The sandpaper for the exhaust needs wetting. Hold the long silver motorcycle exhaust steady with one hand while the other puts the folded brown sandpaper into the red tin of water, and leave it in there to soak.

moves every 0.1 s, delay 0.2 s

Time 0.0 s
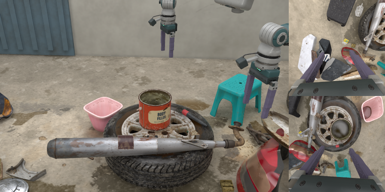C530 R526642592500600500464500593080e545571643 L585631450495600498466501594080e636568478

hold
R494498492499501503500 L501503510503500502500
R485494479498501508500 L502507527506501504500
R478491467497502513500 L504512542510502507500
R473489460496502515500 L504515551512502508500
R471488458496503516500 L505515554514502509500
R469488457495503517500 L504515556514503509500
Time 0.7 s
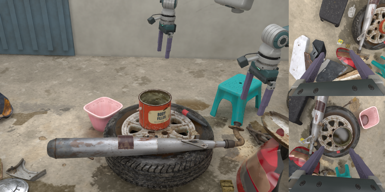C530 R520639583488599497466499594080e544574639 L586634462488599507468490594080e642570480

R470487456495503517500e499517466 L504514555514503509500
R469487456495502518500e499515465 L505515556514502509500
R470486457495502517500e498512465 L505514554514502510500
R470486457494502517500 L505514554514502510500
R470486457494502517500 L504513555513503510500
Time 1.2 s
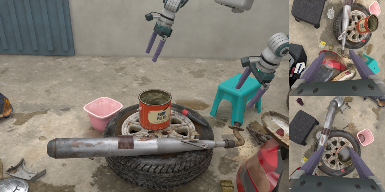C530 R505633561460591491471497596080e542583622 L588642489474592530475464590080e654575486

R470486456494502518500 L505513556513503510500
R471486457494502517500 L505513555514502510500
R472486458494502517500 L505513553514502509500
R473487461494502515500 L504512550512502508500
R476488465495501514500 L504510544510502508500
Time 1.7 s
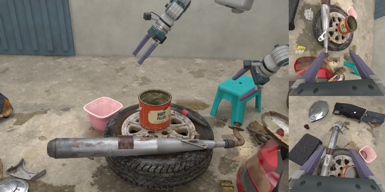C530 R490626539435575485475498597080e540585604 L590648516461577551487441580080e663580495

R484492476496500509500 L503507530507501506500
R493497489498500505500 L502503514
hold
L500500500
hold
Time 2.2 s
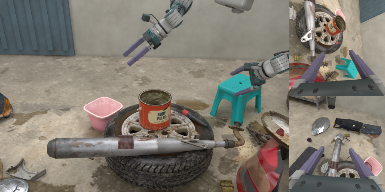C530 R482622527424562482477500597080e540584592 L592652532455566560495431572080e665584503

hold
hold
hold
R500501501
hold
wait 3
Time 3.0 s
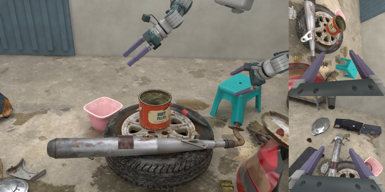C530 R482622527424562482477500597080e540584592 L592652532456566560495431572080e665584503

R500502500 L500502500
R500506500e501507499 L500506500e500508503
R500511500e501512499 L500511500e500513503
R500516500e501517499 L500515500e501517501
R500519500e500519500 L500519500e500519500
R500522500e500522500 L500523500e499522500
R500526500e501523500 L500526500e498524501
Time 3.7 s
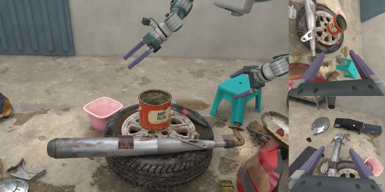C530 R482626527424562482477500597080e541588592 L592656532456566560495431572080e665588504

R500527500e501523499 L500527501e498524501
R500526500e501523499 L500525500e498524501
R500523499e500522500 L500523500e500523500
R500522500e500522500 L500522500e500523500
R500522500e500522500 L501523500e500522500
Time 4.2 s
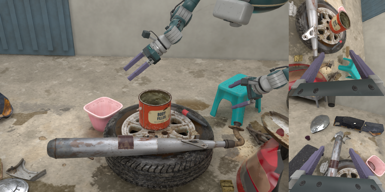C530 R482639528424562482477500597080e541599592 L592669532456566561495431572080e664599505

R500521500e500522500 L501522500e500522500
R500521500e500522500 L500522500e500522500
R500521500e500522500 L500521500e500522500
R500521500e500522500 L500521500e500522500
R500522500e500522500 L500522500e500522500
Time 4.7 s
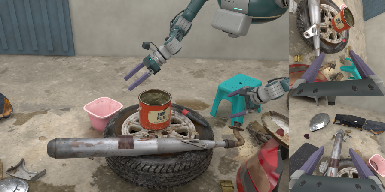C530 R482650527424562482477500597080e541610592 L592680532456566560495431572080e665610505

R500522500e500522500 L500523500e500522500
R500522500e500522500 L500521500e500522499
R500523500e500522500 L500522500e500523500
R500523500e500522500 L500523500e500523500
R500521500e499522500 L500522500e500522500
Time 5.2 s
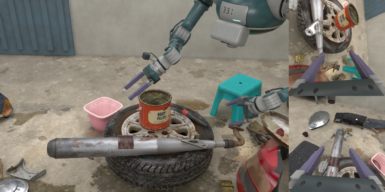C530 R482661527424562482477500597080e541621592 L592691532456566560495431572080e665621505

R500522500e500522500 L500522500e500522500
R500522500e500522500 L500522500e500522500
R500523500e500522500 L500523500e499523500
R500522500e500522500 L500522500e500522500
R500522500e500522500 L500522500e500522500
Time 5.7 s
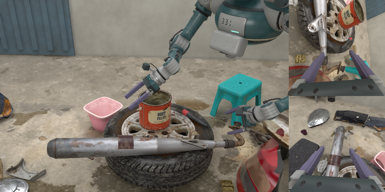C530 R482672527424562482477500597080e541632592 L592702532456566560495431572080e664633505

R500521500e500522500 L500521500e500522500
R500521500e500522500 L500521500e500522499
R500521500e500522500 L500521500e500522499
R500522500e500522500 L500523500e500522500
R500523500e500522500 L500523500e500523500
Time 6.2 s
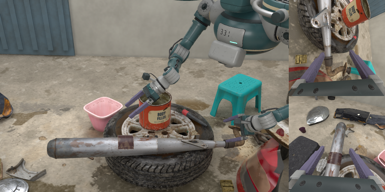C530 R482683527424562482477500597080e541643592 L592713532456566560495431572080e665644505

R500522500e500522500 L500522500e500522500
R500521500e500522500 L500521500e500522500
R500518500e499521500 L500518500e501521499
R500515500e499520500 L500515500e503519498
R500510500e499515500 L500510500e502513498
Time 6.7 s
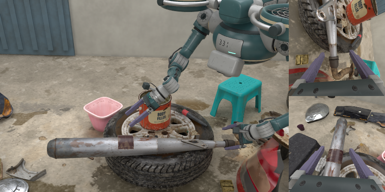C530 R482694528424562482477500597080e541654592 L592724532456566560495431572080e665655505

R500506500e500507500 L500506500e501507499
hold
hold
hold
R498507499500500500470 L495508506501500500492
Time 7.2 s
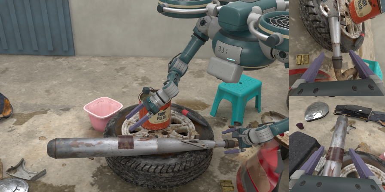C530 R482698527424562482477500597080e541660592 L592728532456566560495431572080e665660504

R495514498 L490516513501500500479
R492518498 L485521518
R491520499 L485521519500500500466
R492522499500500499500 L487518516
R494523498 L491514512500500500460
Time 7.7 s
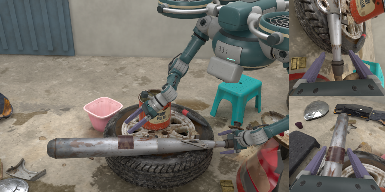C530 R479703527423562482477500597062e541660591 L588734537456565561495430571071e661664507

R496522498 L496508506499500500460
R497520498 L499503502499500500460
R499517499 L500501500500500500460
R499515500
R500512500
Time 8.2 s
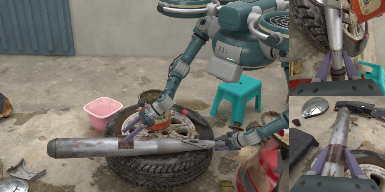C530 R477713526424563482478500597050e542659586 L584739541456566561495430571035e655667511

R500509500500500500460
R500504499500500500460
R500501500500500500490
R501501501500500499490
R501502501500500499490
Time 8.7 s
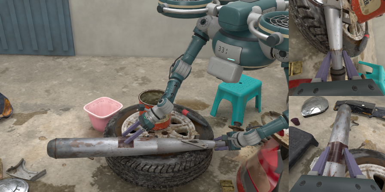C530 R476718526423562482478500597041e543659583 L584739541456566561495430571035e655667511

R502503501501500499490
R501500501501500499490
R501500501500500499490
R501502501500500499490
R501504501500500499491
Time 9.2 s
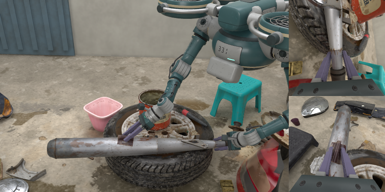C530 R476716526424562482478500597021e543659583 L584739541456566561495430572035e656667511

R500502501500500499490
R500502501500500499490
R501504501500500499492
R501504500500500499495
R501504501501500499492
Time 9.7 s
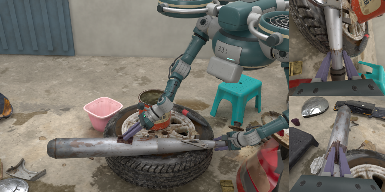C530 R476716526424562482477500597015e543659584 L584739541456566561495430572035e656667511

R501504501501500499492
R502504500500500499495
hold
hold
hold
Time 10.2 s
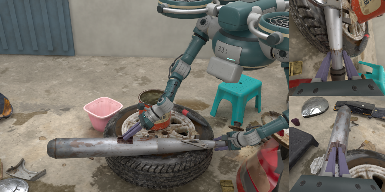C530 R476716526423562482478500597006e543659584 L584739541456566561495430572035e656667511

hold
R502497501
R502488502
R501476503
R501469504
R504463509
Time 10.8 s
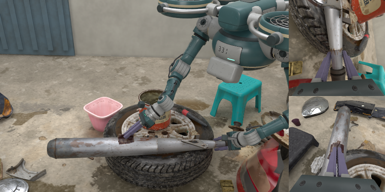C530 R477715526424562482477500597003e542659585 L584739541455566561495430572035e655667511

R507462514
R509465517
R508473517
R505484511
hold
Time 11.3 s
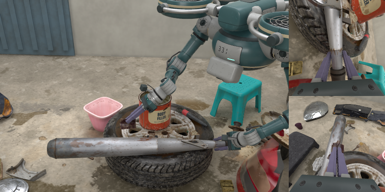C530 R480696532424563482477500597003e539660596 L584739541455566561495430572035e656667511

hold
hold
R500500500
R501498502
R506491512
R511482524
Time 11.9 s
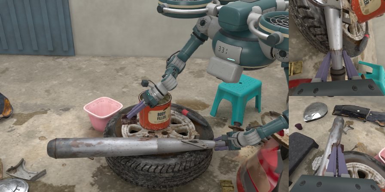C530 R481693534424563482477500597003e538660599 L584739541455566561495430572035e656667511

R517477537
R521477545500501500500
R523482548500505497500
R523489546499510493500e507500526
R521495541499515490500e508503514
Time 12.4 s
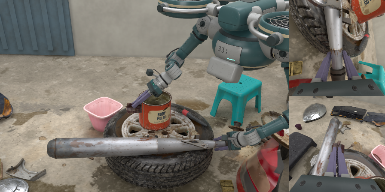C530 R487685547424562482477500597003e538659612 L584739541456566561495430572035e656667511

R520499538498517488500e508503508
R519500536498518488500
R518500531498516488500e490488512
R516500526498514490500e464460519
R512501526499513492500e463454521
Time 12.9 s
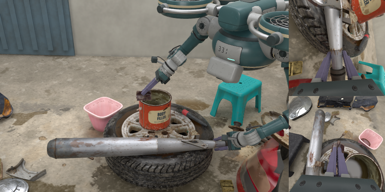C530 R497682566431572494497505600003e542660621 L584739541456566561495430572035e655667511

R511502527500513492500e477465517
R514503526499513490500e489475516
R517505529498515489500e494475519
R517511531498516488500e499476522
R517518529498517487500
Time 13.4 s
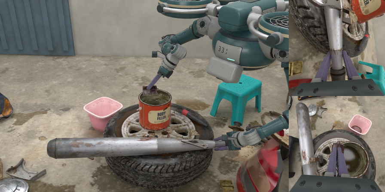C530 R505682580445583507522507597003e530643630 L584739541455566561495430572035e656667511

R513526523498517487500
R509533516498517488500
R504542510498514490500
R502551505498509493500
R499555503499505496500
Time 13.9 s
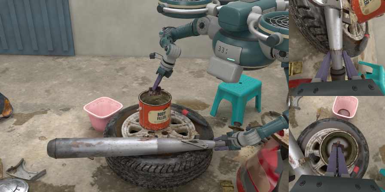C530 R512692593466593517550503586003e531636639 L584739541455566561495430572035e656667511

R498553501
R498544500
R498533500
R498521500
hold
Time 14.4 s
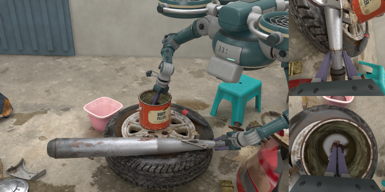C530 R512717595475595518558500581003e536645636 L584739541455566561495430572035e656667511

hold
hold
R500500500
R500500500500500500532
hold
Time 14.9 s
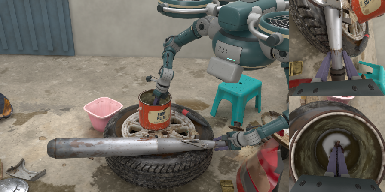C530 R511723595475595518558500581003e537647636 L584739541456566561495430572035e656667511

hold
hold
hold
hold
hold
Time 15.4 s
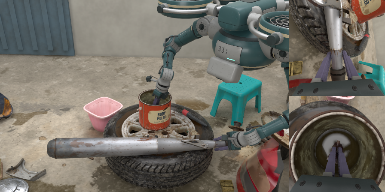C530 R511723595475595518558500582011e537647636 L584739541456566561495430572035e656667511

hold
R500498500500500500520
R500490500
R500480500
R499467499
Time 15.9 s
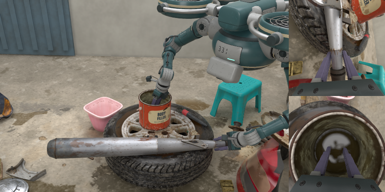C530 R511722595475595518558500582043e537647636 L584739541456566561495430572035e656667511

R500458499501500501525 L501500500501500500540
R499452500503500504500 L501500500501500500540
R500453500505500506500 L501500500501500500540
R501462500506500508500 L501500499500500500540
R501473500507501509500 L500499499500500500500
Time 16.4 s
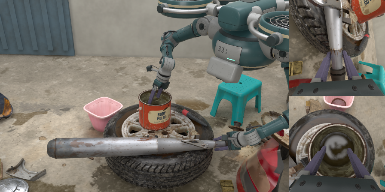C530 R511706595472594519558500582072e533640638 L584739541455566561495430572040e656667511

R501479498507501509500e488499484
R501481497506500508500e479484482 L501499499
R500482498505499507500e476473482 L502497497
R501484500504500506500e478471482 L502496496
R502485499504501505500e480472481 L503495496
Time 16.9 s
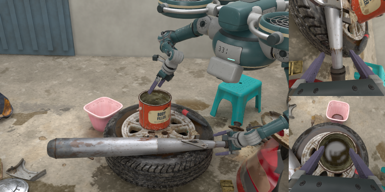C530 R512692594460588528558500581080e528638632 L585739541456566561495430571080e656667511

R501487501504501504500e484473482 L505493494
R500492502e492483489 L510486487
Re497491496 L515481480
L521478472
R501500499500500500500 L525477467
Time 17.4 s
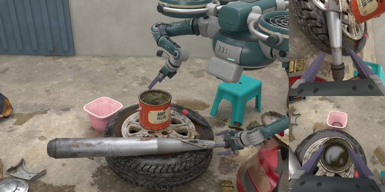C530 R512684594452581534558501582080e519625624 L587735538455566561495430571080e659665508

L526480464
R500500499 L525484466
L520488472
L515491479
L508495490
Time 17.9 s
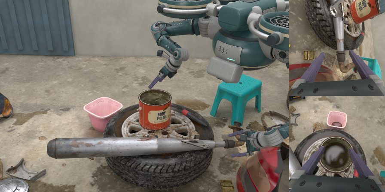C530 R512684594452581534558500581080e519625624 L599725522455566561495430572080e669655499

hold
hold
hold
hold
hold
R500499499
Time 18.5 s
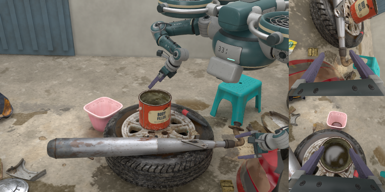C530 R512684594452581534558500581080e519625624 L603723517455566561495430571080e672652497

hold
hold
hold
hold
hold
hold
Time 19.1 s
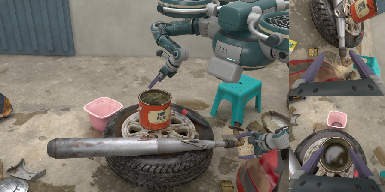C530 R512684594452581534558500581080e519625624 L602723517455566561495430571080e672652497

hold
hold
hold
hold
hold
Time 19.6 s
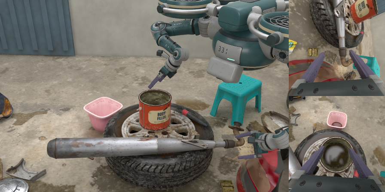C530 R512684594452581534558500581080e519625624 L602723517455566561495430571080e672652497

done
